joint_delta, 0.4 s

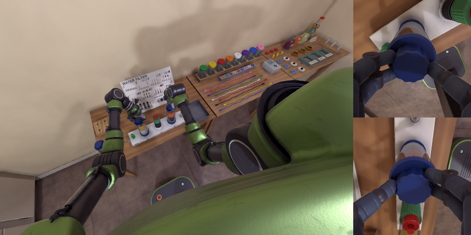R joints 4 10 97 8 -68 168, 593 -240 240, 0 0 -100, -99 -14 0, 34, tips 0 -26 145, 12 24 146, -12 28 147. L joints -17 31 66 39 -108 80, 586 0 241, 0 1 -100, -59 -81 0, 35, tips 0 26 144, 12 -28 147, -12 -24 146. Torso joints 840. Base. Camera 94 -32 1009, 45 -23 -87, -45 -89 0

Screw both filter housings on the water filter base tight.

R497505529496467511506t500496500i500504500m500504500 L500503532507475518506t500504500i500496500m500496500 B500500500
